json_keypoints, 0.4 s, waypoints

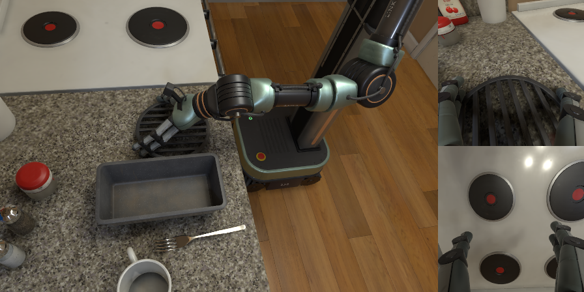R 656 -238 1062, 0 0 -100, 0 100 0, 126, tips 0 -75 146, 12 74 147, -12 74 147. L 644 359 932, 75 -23 -61, -34 -94 -7, 126, tips 0 84 140, 12 -83 142, -12 -84 141. Camera 623 818 1558, -18 -51 -84, -98 17 11
{"right": {"points": [656.5, -237.4, 1181.9, 656.3, -310.6, 1062.1, 656.2, -164.5, 1061.8], "thumb": [0.0, -74.9, 145.6], "index": [11.5, 73.6, 146.7], "middle": [-11.5, 73.6, 146.7]}, "left": {"points": [553.5, 386.5, 1005.7, 619.2, 290.4, 927.1, 668.8, 427.5, 936.8], "thumb": [0.0, 83.5, 140.1], "index": [11.5, -82.6, 141.5], "middle": [-11.5, -83.7, 141.3]}}

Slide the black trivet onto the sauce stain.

{"right": {"points": [656.6, -236.5, 1182.0, 656.5, -309.8, 1062.1, 656.4, -163.7, 1061.9]}, "left": {"points": [560.1, 382.0, 1021.3, 627.0, 289.6, 939.4, 673.1, 427.7, 951.4], "thumb": [0.0, 85.4, 139.0], "index": [11.5, -69.2, 146.0], "middle": [-11.5, -82.1, 141.3]}}
